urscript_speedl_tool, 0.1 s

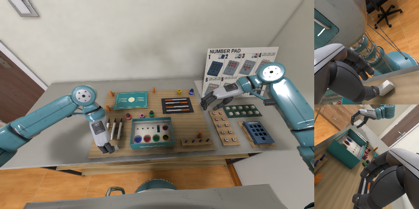R 243 400 303, -20 98 0, -98 -20 2, 36, tips 15 21 124, 24 72 125, 7 72 126. L -203 463 157, 0 100 0, -48 0 87, 24, tips 15 -27 125, 24 -66 125, 6 -66 125. Base. Camera 1352, 0 78 62, 100 0 0

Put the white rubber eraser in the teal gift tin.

speedl(in_tool([0.000, 0.000, 0.000, 0.00, 0.00, 0.00]), a=5) # right
rq_move(158) # right
set_thumb([0.000, 0.000, 0.000]) # right
set_index([0.000, 0.000, 0.000]) # right
set_middle([0.000, 0.000, 0.000]) # right
speedl(in_tool([-0.002, 0.005, 0.102, -0.01, 0.00, -0.02]), a=5) # left
rq_move(192) # left
set_thumb([0.000, 0.000, 0.000]) # left
set_index([0.000, 0.000, 0.000]) # left
set_middle([0.000, 0.000, 0.000]) # left
set_base([0.000, 0.000, 0.00])
